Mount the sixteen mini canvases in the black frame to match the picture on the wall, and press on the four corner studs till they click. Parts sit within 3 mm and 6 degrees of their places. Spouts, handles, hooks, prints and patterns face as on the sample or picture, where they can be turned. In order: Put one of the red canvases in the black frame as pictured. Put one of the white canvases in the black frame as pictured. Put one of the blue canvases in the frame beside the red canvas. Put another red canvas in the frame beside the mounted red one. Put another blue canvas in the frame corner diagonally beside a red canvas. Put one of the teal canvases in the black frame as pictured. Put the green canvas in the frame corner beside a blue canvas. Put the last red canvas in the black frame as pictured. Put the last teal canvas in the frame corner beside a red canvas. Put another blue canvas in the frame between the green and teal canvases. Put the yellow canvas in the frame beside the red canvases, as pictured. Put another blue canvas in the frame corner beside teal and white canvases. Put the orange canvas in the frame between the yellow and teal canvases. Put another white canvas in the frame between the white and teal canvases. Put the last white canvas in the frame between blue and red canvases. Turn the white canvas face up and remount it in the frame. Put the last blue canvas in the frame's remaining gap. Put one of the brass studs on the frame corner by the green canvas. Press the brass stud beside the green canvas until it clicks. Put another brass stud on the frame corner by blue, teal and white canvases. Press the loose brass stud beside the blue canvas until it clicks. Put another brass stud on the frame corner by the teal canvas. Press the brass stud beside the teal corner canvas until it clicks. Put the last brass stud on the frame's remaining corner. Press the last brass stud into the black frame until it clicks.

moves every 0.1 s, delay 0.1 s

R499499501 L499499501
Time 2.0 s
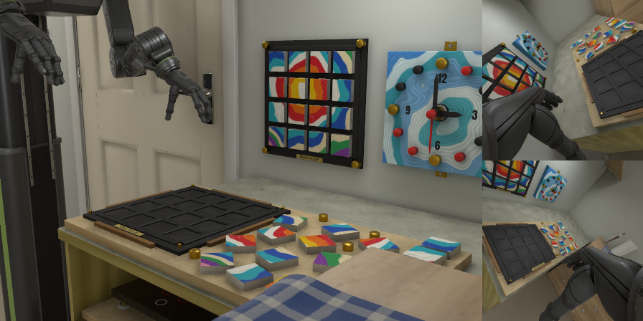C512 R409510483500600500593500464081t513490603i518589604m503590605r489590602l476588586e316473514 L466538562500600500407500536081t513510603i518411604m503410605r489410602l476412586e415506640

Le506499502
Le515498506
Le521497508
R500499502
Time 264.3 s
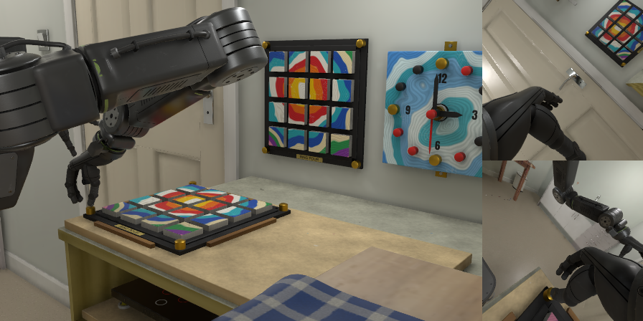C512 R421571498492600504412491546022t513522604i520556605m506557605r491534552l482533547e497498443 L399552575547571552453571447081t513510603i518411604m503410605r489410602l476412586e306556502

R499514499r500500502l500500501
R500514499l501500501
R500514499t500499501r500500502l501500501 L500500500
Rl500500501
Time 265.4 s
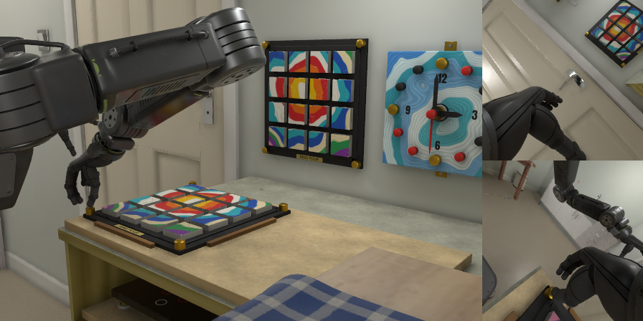C512 R422571497493600504412492546021t512524604i520557605m506557605r491534555l482533549e496497443 L399552575547571553453571448081t513510603i518411604m503410605r489410602l476412586e306556502

R511496493497500493500e499486497
R511501492497500493500e497487500
R507508494t500501500e496494503
R503510497t500502499
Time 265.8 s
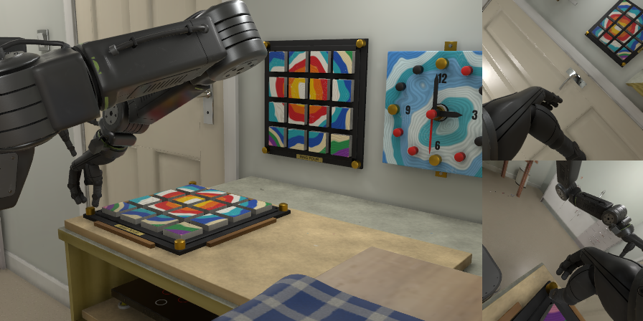C512 R425571496499600501411499546024t513520606i520557605m506557605r491534555l482533549e496494442 L399552575547571552453571447081t513510603i518411604m503410605r489410602l476412586e306556502

R501510499
Rr500499501
hold
hold
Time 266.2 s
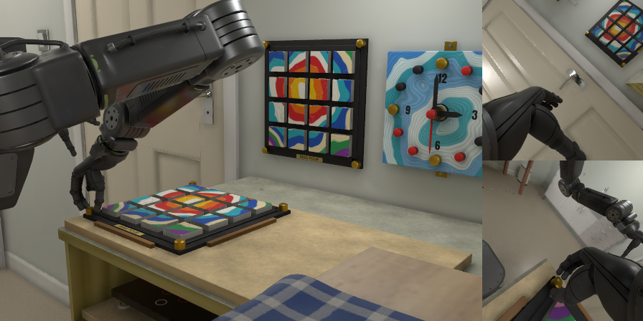C512 R425574496500600500411500546022t513522605i520557605m506557605r491534555l482533549e495495443 L399552575547571552453571447081t513510603i518411604m503410605r489410602l476412586e306556502

Rt499503500i500499501m500497500l501499501
Rt500505500i500496501m500495500
Rt500505500i500495500m500495500
Rt500506500i500493500m500494500
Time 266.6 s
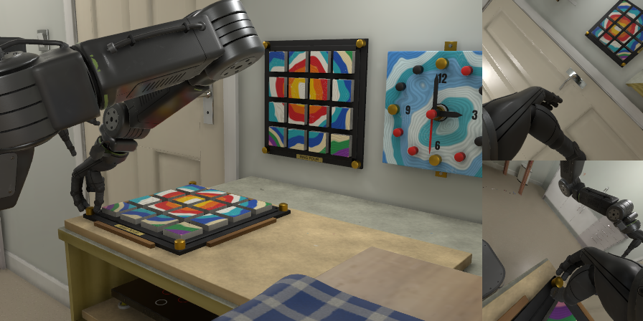C512 R425574496500600500411500546017t513525605i520554606m506554606r492533556l482533550e495494443 L399552575547571552453571447081t513510603i518411604m503410605r489410602l476412586e306556502

Rt500505500i500493500m500500499
Rt500503499i500498499m500498499
Rt500504498m499497498r500501498l500501499
Rr500500498l500500498
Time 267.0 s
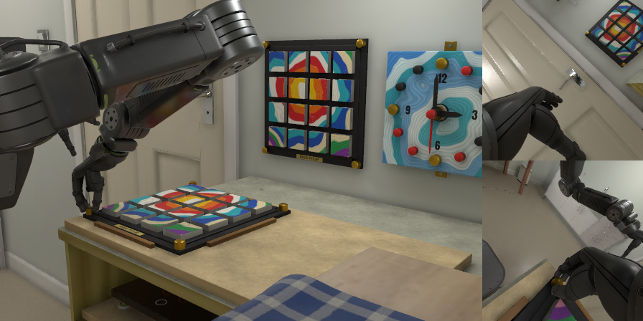C512 R425574496500600500411500546013t513527605i520551606m506553606r492533556l482532550e495494443 L399552575547571552453571447081t513510603i518411604m503410605r489410602l476412586e306556502

Ri499498499r500500498l500500498
Rt500503499r500500498
hold
R500500499
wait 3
R500498499
R500497499
R500496498
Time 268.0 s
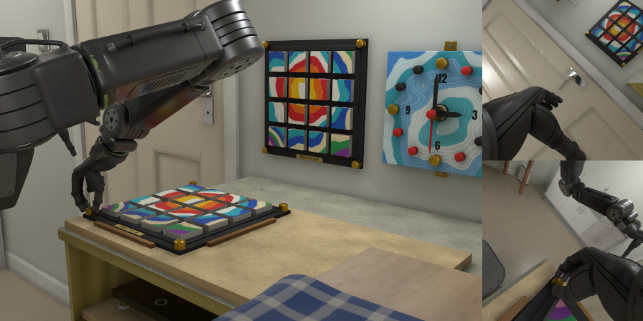C512 R425574496500600500411500546013t513527604i520552605m505552605r492534553l482533548e495495443 L399552575547571552453571447081t513510603i518411604m503410605r489410602l476412586e306556502

hold
hold
hold
Rm501498500l500501499
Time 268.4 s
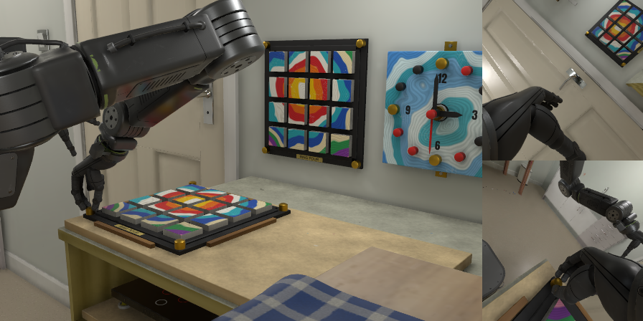C512 R425573496500600501411500546012t513528604i520551605m505552605r492534553l482533548e495494443 L399552575547571552453571447081t513510603i518411604m503410605r489410602l476412586e306556502

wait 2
R500487499t500501500i500499500m500499500
R501475498500501500500t500499500i500501500m499500500l500499501
R507467495500504500500t500498500i500502500m499502499
R514466491500508500500t500496500i500503500r500500501e507476477
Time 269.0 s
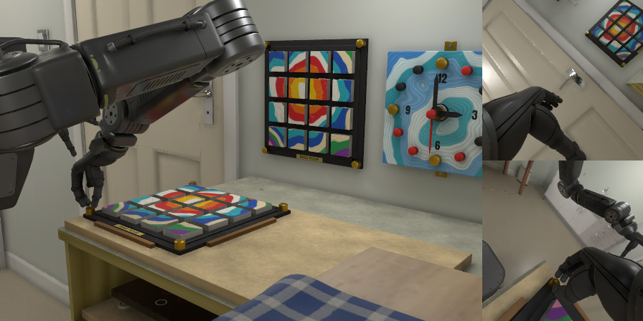C512 R425569495500600500412500547011t513528604i520551605m505552605r492534553l482533548e496491441 L399552575547571552453571447081t513510603i518411604m503410605r489410602l476412586e306556502

R524469484500514500500t500491500i500508500m500508500r500500502l500500501e509469467
R533470479500519500500t500487500i500513500m500513500l501500501e510464456
R541466474500524500500t500483500i500517500m500516500r500500502l501500501e510461444
R545461471500526500500t500482500i500518500m500517500l500500501e508463435
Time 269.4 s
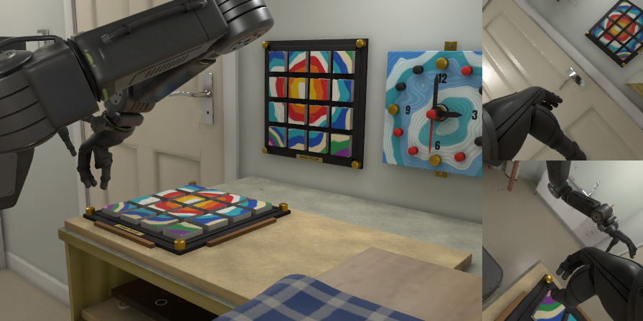C512 R433559491500600501420500560033t513517604i520562605m505562605r492534554l482533549e500481428 L399552575547571552453571447081t513510603i518411604m503410605r489410602l476412586e306556502

R543461471500526500500t500482500i500518500m500517500l500500501e506469434
R539464474500523500500t500485500m500515500e504477439
R530472480499518500500i500508500e502485452
R521480486499513500500
